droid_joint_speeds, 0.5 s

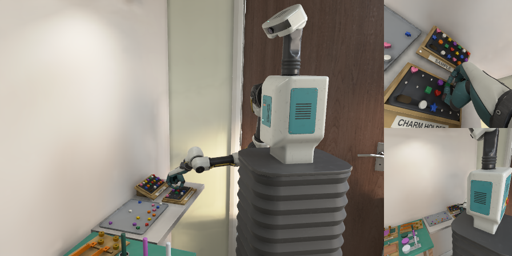R joints -13 27 100 -1 -57 47, 381 -426 840, 3 -1 -100, 83 -55 3, 2, tips 18 34 106, 18 58 108, 6 43 69, -10 41 62, -22 40 56. Torso joints 453. Base. Camera 457 1011 1445, -11 -97 -19, -99 12 0

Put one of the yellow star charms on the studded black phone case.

[0.00, 0.00, 0.00, 0.00, 0.00, 0.00, 0.88, -0.001, -0.013, 0.000, -0.002, 0.019, 0.001, 0.000, 0.000, 0.008, 0.000, 0.001, 0.004, -0.001, -0.002, 0.006, 0.000, 0.000, 0.000, 0.000]
